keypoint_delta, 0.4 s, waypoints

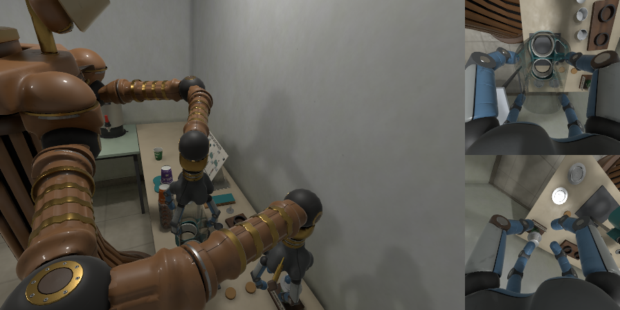R 185 601 351, 0 100 0, -26 0 97, 56, tips 0 -38 179, 37 0 179, 1 38 179, -38 0 179. L -89 550 534, -5 99 11, 37 -8 93, 125, tips 0 72 179, 73 -1 179, 2 -73 179, -71 0 179. Base. Camera 948, 5 50 87, 100 -10 0

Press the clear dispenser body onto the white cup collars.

R500500500501500495499500504t500500500i500500500m500500500r500500500 L496503509495502483507498511t501481498i467505494m491533494r528485495 B500500500
